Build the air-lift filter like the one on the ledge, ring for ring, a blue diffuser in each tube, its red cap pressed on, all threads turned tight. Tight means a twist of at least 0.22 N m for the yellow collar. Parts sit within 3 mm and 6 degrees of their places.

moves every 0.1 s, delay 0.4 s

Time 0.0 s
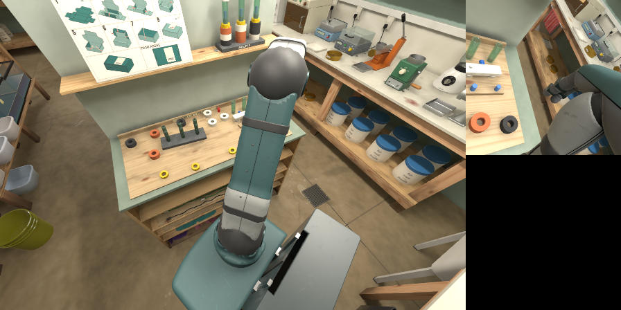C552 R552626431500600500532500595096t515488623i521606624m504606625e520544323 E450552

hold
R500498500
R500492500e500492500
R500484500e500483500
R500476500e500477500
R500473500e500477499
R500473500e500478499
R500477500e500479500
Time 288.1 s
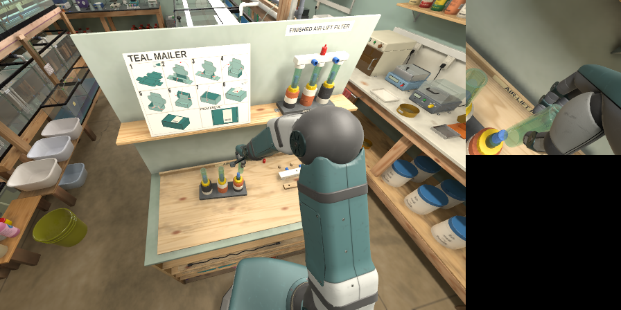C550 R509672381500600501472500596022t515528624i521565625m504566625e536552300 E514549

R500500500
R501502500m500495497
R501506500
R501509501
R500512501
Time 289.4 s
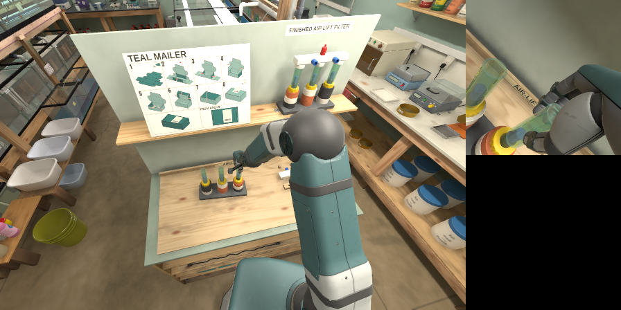C550 R507681380500600500471500596022t515528624i521565625m504565624e533557305 E514549

hold
hold
hold
Rt501506499i500497499m500498500
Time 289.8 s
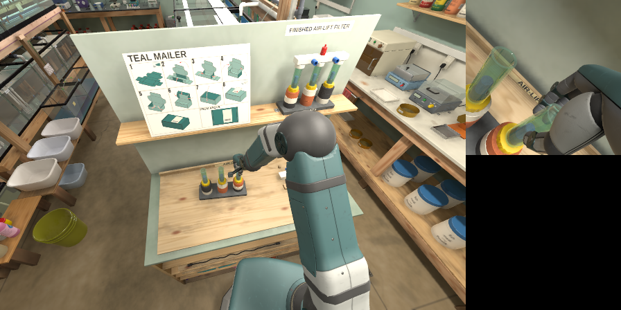C550 R507686380500600500471500596022t515528624i521565625m504565624e533560308 E514549

Rt501500500i500499500m500499500
Rt500498500i500502500m500502500
Rt500496500i500504500m500504500
Rt500490500i500512500m500512500
Rt500485500i500515500m500514500
Rt500489500i500511500m500511500
hold
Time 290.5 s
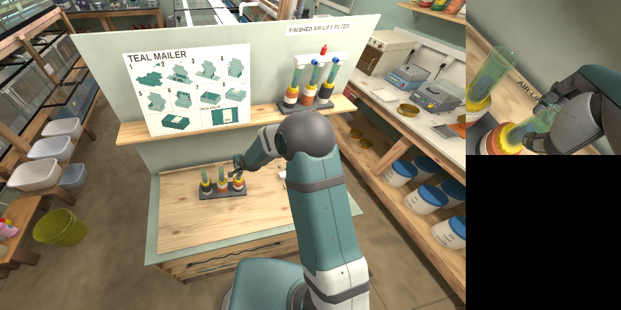C550 R507686380500600500471500596024t516526624i521566625m504566625e533560308 E514549

hold
hold
hold
hold
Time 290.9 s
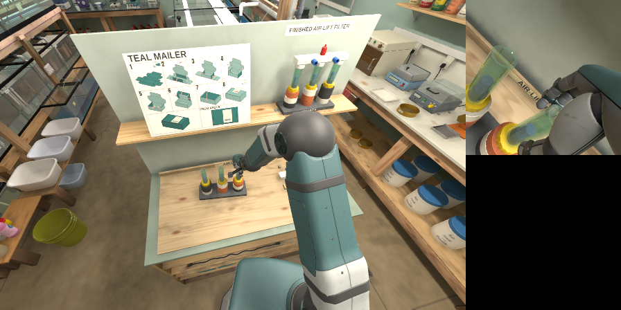C550 R507686380500600500471500596050t515514624i521580625m504579625e533560308 E514549

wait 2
R500493500
R500481500
R507476501501500499500
R521483503502500498500
R534497507504501496500
R543510510505501495500
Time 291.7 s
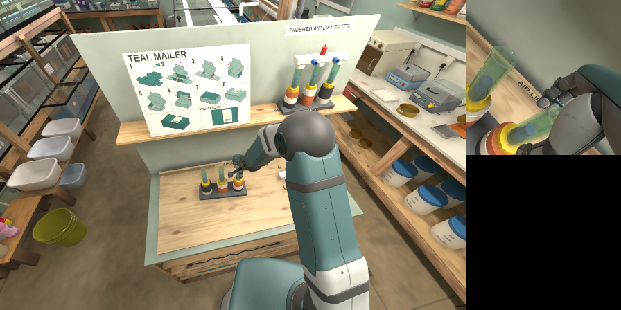C550 R507684380500600500471500596053t515512624i521581625m504581625e533558306 E514549

R548519511505501494500
R550523511505501493500
R550523511505501493500
R550523511505501492500
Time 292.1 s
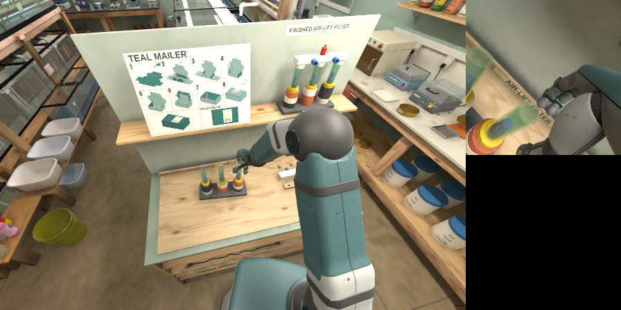C550 R514679382503600504472497596053t515512624i521581625m504581625e537555304 E514549

R550523511505501492500
R550523511505501492500
R549524511505501492500
R549524510505501491500
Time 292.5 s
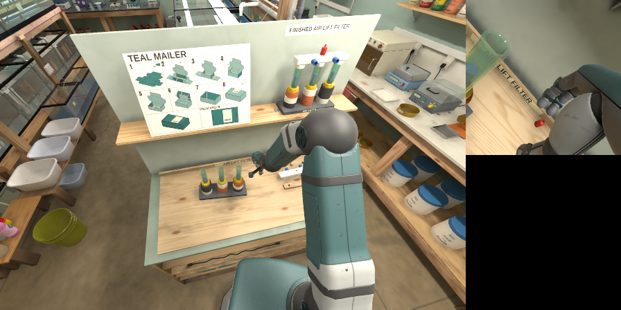C550 R534688387512599511473493596053t515512624i521581625m504581625e544561311 E514549

R549524510504501491500
R549523511503501491500
R548523511503501491500
R547522510503501491500
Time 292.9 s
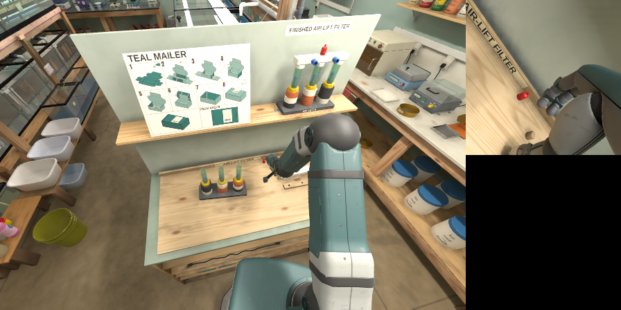C550 R554697392523596517473489596053t515512624i521581625m504581625e552569318 E514549

R541520508503500492500
R532515507502500493500
R521510504501500495500
hold
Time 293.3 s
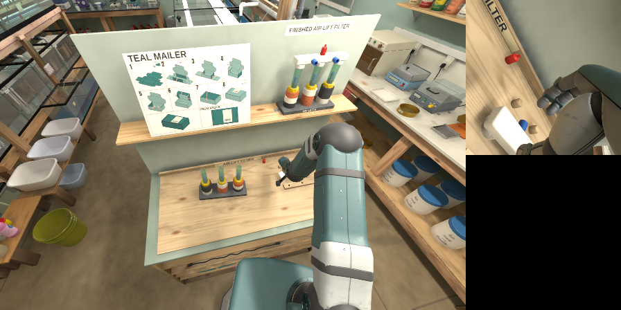C550 R575707397535591521473488595053t515512624i521581625m504581625e562580324 E514549

hold
R500499500
hold
R503503504
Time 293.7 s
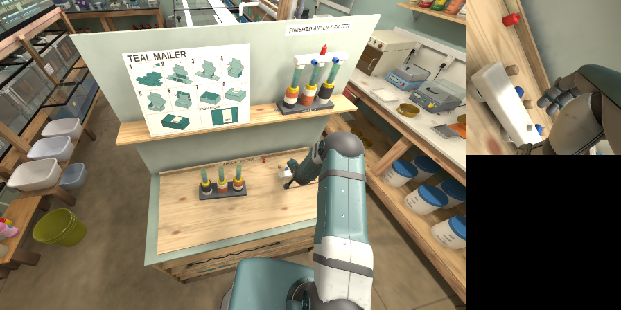C550 R589714400544587524472488595053t515512624i521581625m504581625e569589326 E514549

R506507511501501500500
R509513515
R509517515500501500500
R506518510
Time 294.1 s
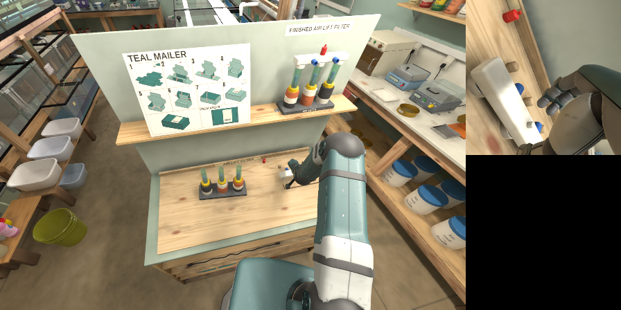C550 R590714401544586524472488595053t515512624i521581625m504581625e569590327 E514549

R503516505
R500512501
hold
hold
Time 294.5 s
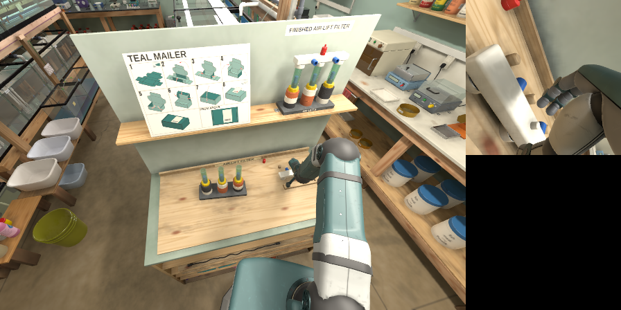C550 R593719406545586523473488596053t515512624i521581625m504581625e570596328 E514549

hold
hold
Rt500506500i500495500m501496500
hold
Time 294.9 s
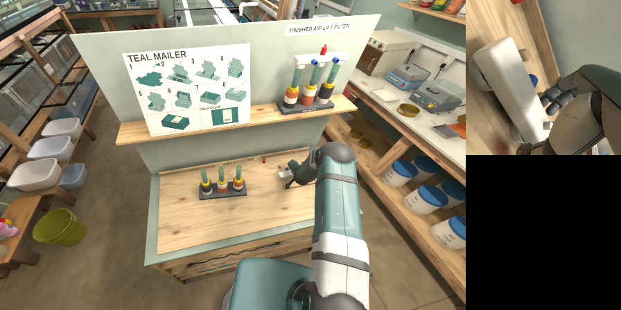C550 R593723407545586524473488596053t515512624i521581625m504581625e571601329 E514549

Rm500496500
Rt500504500i500496500m500496500
Rt500504500i500496500m500496500
Ri500496500m500496500
Rt500503500i500496500m500496500
Rt500499500i500496500m500496500
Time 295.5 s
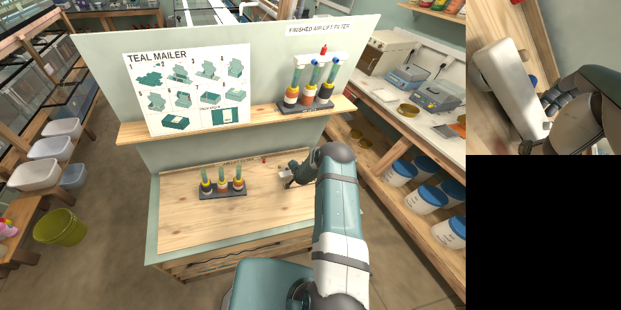C550 R593723407545586524473488596044t515518624i521576625m504577625e571601329 E514549

Rt500501500i499500500m500501500
Rt500506499i500498500m500501500
R499500499500501501500t500510499m500501500
R491500497499502505500t500508499i500497500m500498500
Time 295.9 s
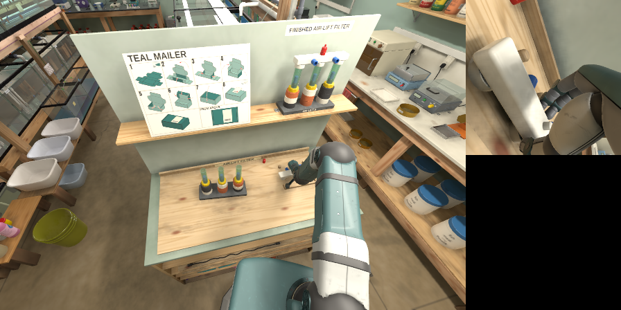C550 R593723407545586524473488596037t515520624i521571625m504573625e571601329 E514549

R481500495498503508500t500507499i500494499m500496500
R474499495497505511500t501507499m500495499
R472499495498506512500
R472499497498507513500
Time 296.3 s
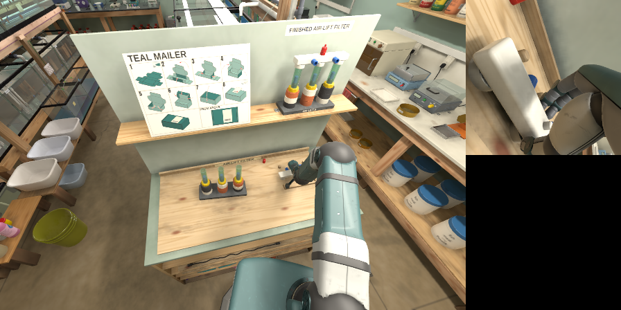C550 R592723406544587523474488596036t515522624i521572626m504574625e571600329 E514549

R473499498498508513500m500497500
R474499499498508513500
R475499500499509513500
R476500501500509513500
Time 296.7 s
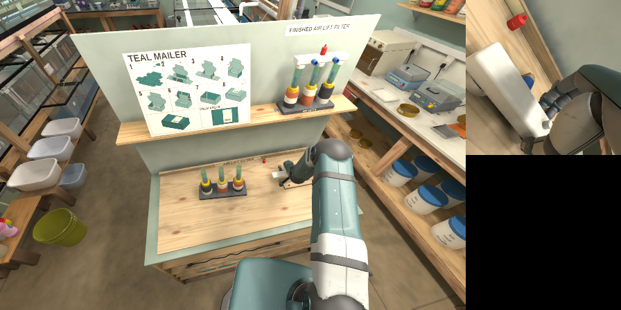C550 R580723404529594517485487598035t515522624i521571626m504572625e566597330 E514549

R478500503500509513500
R479500504500510513500
R480500505501510512500
R481500505502510512500
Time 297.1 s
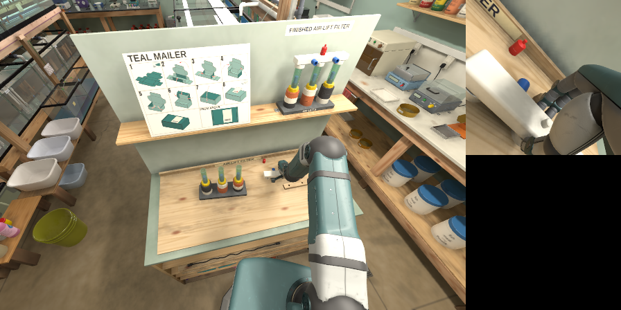C550 R571723403515598513497488599035t515521624i522571626m504572625e563595330 E514549

R482500506503510512500
R483500507503510512500
R484500509503509512500t503508499
R485500509503509511500
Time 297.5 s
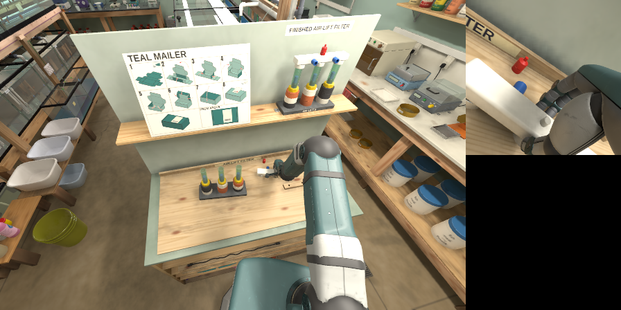C550 R562723405499599512513488598035t515522624i522571626m504572625e559596330 E514549

R488500508503508510500
R493500505503505506500
R497500502
hold
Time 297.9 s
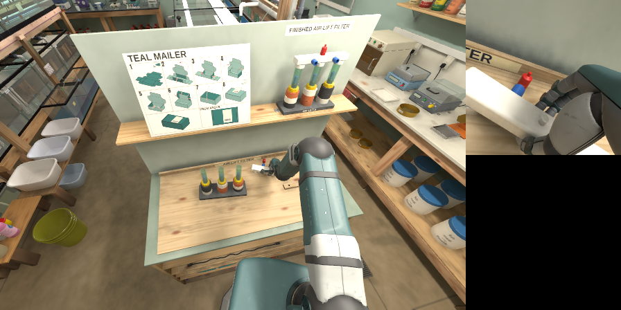C550 R554723408484597517529488595035t515521624i522571626m504572625e556597331 E514549

hold
R499486500t500513497i499491498m500497499
R497471499t501519495i499488497m500495498
R491457496500499500500
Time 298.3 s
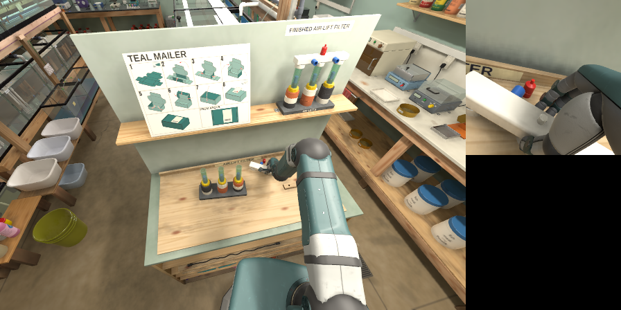C550 R551723410478595521536487593035t516521625i522571626m504572625e554599332 E514549

R485451492500498500500t501519496i499487497m500493498
R479450490500496500500
R474452487499495500500
R469456485499494500500
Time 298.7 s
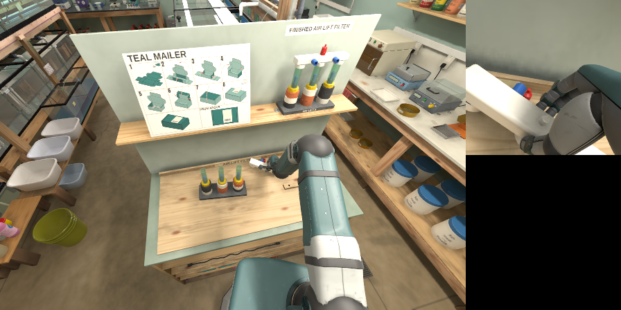C550 R551716410478595521535487593034t516522624i521571625m504572625e554594330 E514549

R466458484500494500500
R462461482500493500500
R460463482500493500500
R459466481499492500500
